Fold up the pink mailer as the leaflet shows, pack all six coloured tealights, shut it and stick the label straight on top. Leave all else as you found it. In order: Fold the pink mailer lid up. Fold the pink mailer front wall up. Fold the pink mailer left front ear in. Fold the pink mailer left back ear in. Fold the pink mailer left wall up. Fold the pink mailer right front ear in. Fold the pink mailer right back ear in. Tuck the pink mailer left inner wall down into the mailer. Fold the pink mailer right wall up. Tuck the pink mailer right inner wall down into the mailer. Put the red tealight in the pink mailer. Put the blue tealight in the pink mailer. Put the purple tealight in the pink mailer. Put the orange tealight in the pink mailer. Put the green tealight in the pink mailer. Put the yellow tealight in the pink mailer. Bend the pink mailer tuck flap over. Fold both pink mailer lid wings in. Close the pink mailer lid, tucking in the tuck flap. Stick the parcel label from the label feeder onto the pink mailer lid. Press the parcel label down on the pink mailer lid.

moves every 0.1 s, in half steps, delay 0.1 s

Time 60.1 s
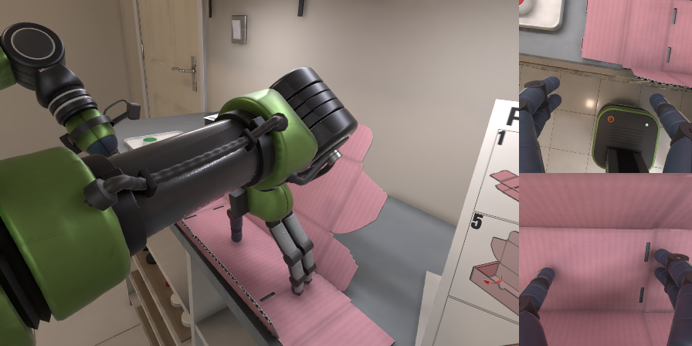C525 R512575335513599509569497428117t500430644i512563647m488565646e459518253 L450565370526592529564506424105t500562646i512440647m488440647e359514310

R499490494t500506501i500501500m500499500 L544470538466506512500
R500486497t500517504i500489502m500489502 L574496562463506512500
R501484498t500529503i500478502m500478502 L594516577462506514500
R500482500t500530501i500475501m500476501 L602524583460506512500
R496484502501500498500t500490497i500508498m500507498 L604526585460506512500
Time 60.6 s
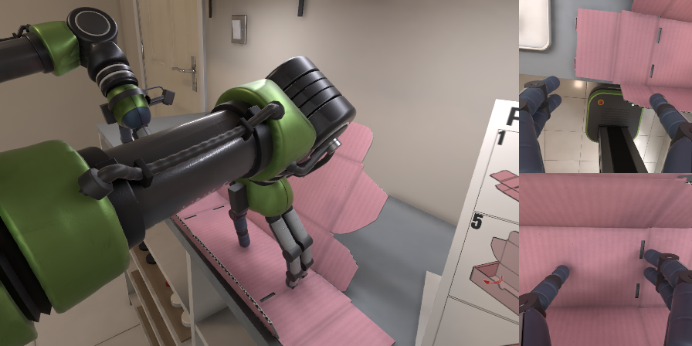C525 R512573335515599507569495428078t500454648i512548649m488549649e459518253 L460562378519598504561492421105t500562646i512440647m488440647e377519324

R491486506504500495500t500479497m500516498 L598526580464506510500
R487490510506500492500 L573528559474504508500
R486492515509502489500 L544534534
R487494517510502487500 L517540513493502502500
R487494517511502486500 L505540504
